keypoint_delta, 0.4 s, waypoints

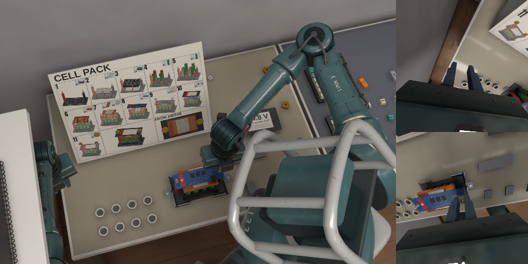R 82 1237 499, -1 100 0, 96 1 27, 13. L -346 1226 438, 0 100 -1, 86 0 50, 26. Base. Camera 2144, 1 90 44, 100 -2 0

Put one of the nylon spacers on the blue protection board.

R500515499504500501496500499 L500500501500501500501501499
